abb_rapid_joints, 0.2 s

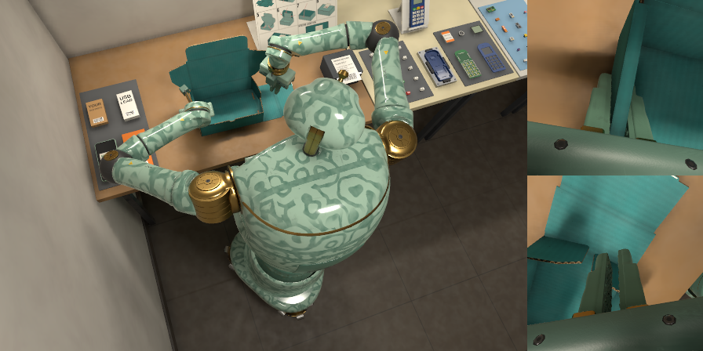R joints 109 23 -108 101 -110 88 -77, 476 -75 909, 1 1 -100, -80 -60 -1, 9. L joints 72 51 -88 118 55 -83 100, 521 205 826, 56 -2 -82, -3 -100 1, 9. Torso joints 276. Base. Camera -213 252 2046, 32 -15 -93, -32 -95 4
T_ROB_R: MoveAbsJ [109.0,23.0,-108.2,100.6,-110.2,87.7,-77.1], vmax, fine, tool0;
T_ROB_R: g_MoveTo 8.5;
T_ROB_L: MoveAbsJ [72.3,50.6,-88.1,117.9,55.3,-82.5,99.9], vmax, fine, tool0;
T_ROB_L: g_MoveTo 9.4;
Set_torso [276.4];
Set_base [0.0,0.0,0.0];

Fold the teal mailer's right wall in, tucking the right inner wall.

T_ROB_R: MoveAbsJ [109.9,25.4,-109.2,102.3,-109.5,86.4,-86.4], vmax, fine, tool0;
T_ROB_R: g_MoveTo 9.3;
T_ROB_L: MoveAbsJ [71.3,50.3,-88.3,117.1,52.9,-81.3,100.2], vmax, fine, tool0;
T_ROB_L: g_MoveTo 8.4;
